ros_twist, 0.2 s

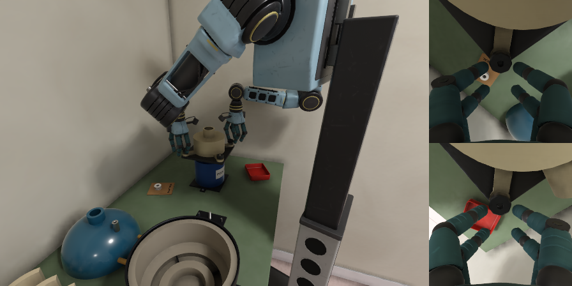R 349 -190 197, 0 0 -100, 94 -33 0, 31, tips 19 -24 131, 19 23 131, -19 23 131, -19 -24 131. L 468 55 197, 0 0 -100, -94 35 0, 31, tips 18 24 131, 19 -23 131, -19 -23 131, -19 24 131. Base. Camera -153 628 594, 55 -73 -40, -80 -60 -1

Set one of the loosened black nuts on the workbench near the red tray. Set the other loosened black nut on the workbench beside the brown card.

right_twist: {linear: {x: 0.009, y: 0.017, z: -0.001}, angular: {x: 0.00, y: 0.00, z: 0.23}}
right_gripper: {position: 0.032}
right_thumb: {thumb_x: 0.000, thumb_y: 0.000, thumb_z: 0.000}
right_index: {index_x: 0.000, index_y: 0.000, index_z: 0.000}
right_middle: {middle_x: 0.000, middle_y: 0.000, middle_z: 0.000}
right_ring: {ring_x: 0.000, ring_y: 0.000, ring_z: 0.000}
left_twist: {linear: {x: -0.003, y: -0.015, z: 0.000}, angular: {x: 0.00, y: 0.00, z: 0.03}}
left_gripper: {position: 0.032}
left_thumb: {thumb_x: 0.000, thumb_y: 0.000, thumb_z: 0.000}
left_index: {index_x: 0.000, index_y: 0.000, index_z: 0.000}
left_middle: {middle_x: 0.000, middle_y: 0.000, middle_z: 0.000}
left_ring: {ring_x: 0.000, ring_y: 0.000, ring_z: 0.000}
cmd_vel: {linear: {x: 0.000, y: 0.000}, angular: {z: 0.00}}
